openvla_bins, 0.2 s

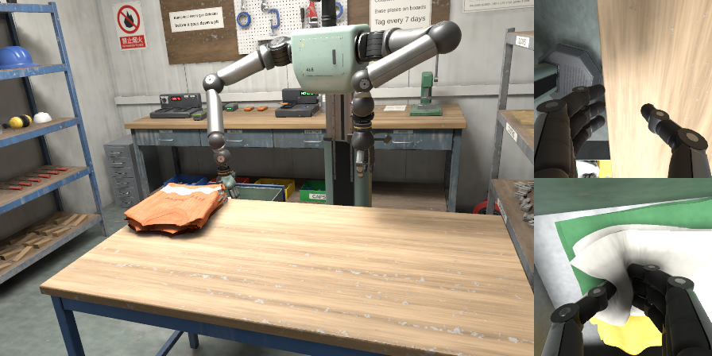R -185 123 1955, 8 94 32, 93 4 -35, 18, tips 0 -17 144, 23 15 146, 0 19 147, -23 16 146. L 340 -26 1460, 8 94 33, -41 33 -85, 45, tips 0 32 145, 23 -31 147, 0 -31 146, -23 -31 147. Base. Camera 1449, -8 -94 -33

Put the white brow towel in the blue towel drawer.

127 129 128 128 128 128 50 128 125 128 128 131 128 128 130 128 128 130 128 128 128 128 128 128 128 91 128 128 128 128 128 128 128 128 128 128 128 128 128 128 128
